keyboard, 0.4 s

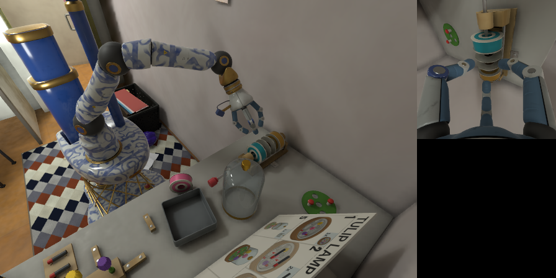R 156 485 568, 47 79 -38, 3 42 91, 47, tips 0 -31 146, 27 16 146, -27 16 146. Camera 611, -1 69 73, 100 1 0

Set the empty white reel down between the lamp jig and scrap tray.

> d18 f15 w1 q4 j1 x1
